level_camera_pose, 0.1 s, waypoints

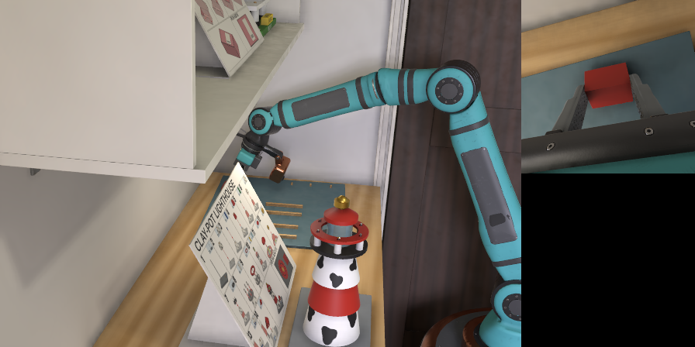R -65 755 1827, -43 90 7, 16 0 99, 55. Camera 1557, 1 37 93, 100 -3 0
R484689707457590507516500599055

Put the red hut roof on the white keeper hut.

R491684692456590502504500600045
